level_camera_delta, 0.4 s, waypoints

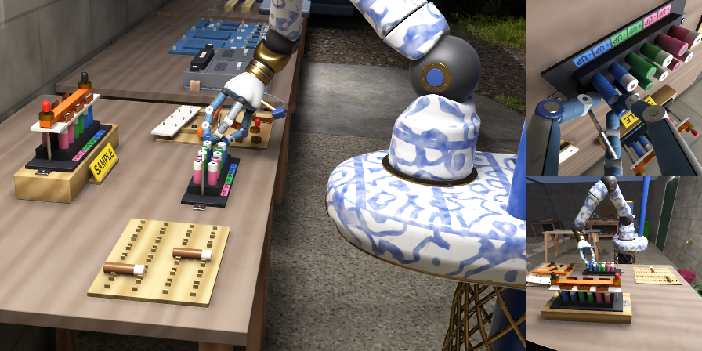R -77 487 1357, -54 77 -34, -64 -64 -43, 22, tips 0 -28 147, 12 5 150, -14 5 150. Base. Camera 557, 2 39 92, 100 -5 0

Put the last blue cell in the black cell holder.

R500504500508501488485i487497495m514498495 B500500500
